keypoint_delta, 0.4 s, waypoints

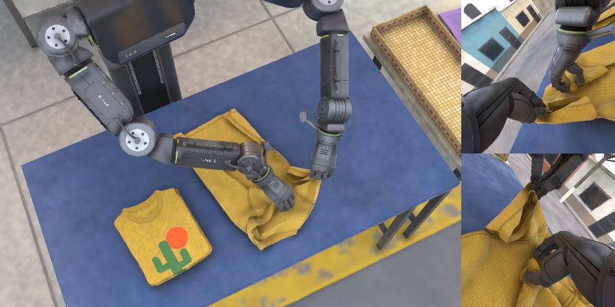R 89 1458 565, 4 100 -2, 82 -5 -57, 30, tips 13 17 104, 18 59 105, 3 61 105, -11 60 102, -23 62 92. L 181 1378 605, -3 99 -12, 25 12 96, 0, tips 13 -35 104, 18 -44 106, 3 -38 106, -10 -38 102, -23 -40 91. Base. Camera 2268, -4 90 44, 100 4 0

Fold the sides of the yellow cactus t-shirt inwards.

R501493500503500498496500503t500502501i500500500m500500500r501500500l500500500 Lt507460471i496527485m503513491r500500500
